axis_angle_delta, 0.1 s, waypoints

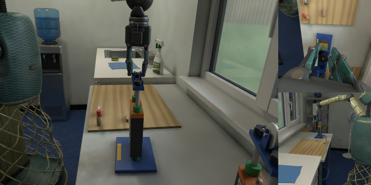R 882 -284 314, 1 0 -100, 99 16 1, 35. Base. Camera 1065 -972 494, -23 91 -35, 97 26 4

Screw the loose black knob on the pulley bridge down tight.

position: -1.0 -0.5 0.0; rotation: 0.00 0.00 1.00 42.0
base: 0.0 0.0 0.0
